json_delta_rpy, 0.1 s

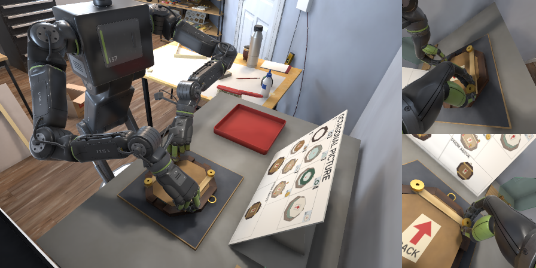R 598 -183 52, -1 -1 -100, 97 24 -1, 16, tips 16 31 124, 24 62 125, 6 62 125, -10 42 57, -22 41 52. L 435 -62 52, 0 0 -100, -47 88 0, 16, tips 14 -31 124, 24 -61 126, 6 -63 125, -10 -41 57, -22 -41 52. Base. Camera 876 -457 632, -50 59 -64, 75 67 4

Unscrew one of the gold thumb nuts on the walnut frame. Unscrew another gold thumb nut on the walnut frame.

{"right": {"position": {"x": -0.1, "y": 1.1, "z": 0.1}, "rotation": {"roll": 0.1, "pitch": 0.1, "yaw": 9.4}, "grip": 0.01}, "left": {"position": {"x": -0.3, "y": -0.2, "z": 0.6}, "rotation": {"roll": 0.1, "pitch": -0.1, "yaw": 9.8}, "grip": 0.01}}
